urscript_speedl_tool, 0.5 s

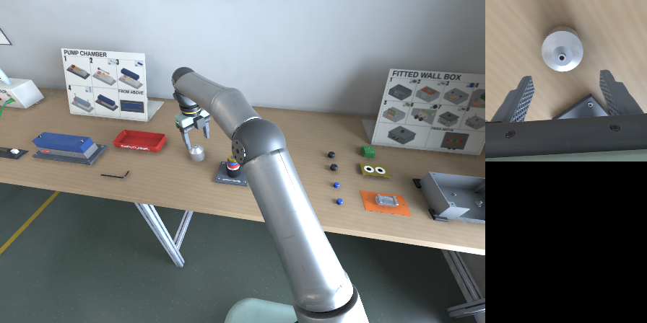R -167 496 595, 0 100 0, 70 0 72, 74. Base. Head 10 46. Camera 594, 0 72 70, 100 0 0

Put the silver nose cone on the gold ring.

speedl(in_tool([0.032, -0.007, 0.027, 0.00, 0.01, -0.42]), a=5)
rq_move(84)
set_base([0.000, 0.000, 0.000])
set_head([0.00, 0.00])
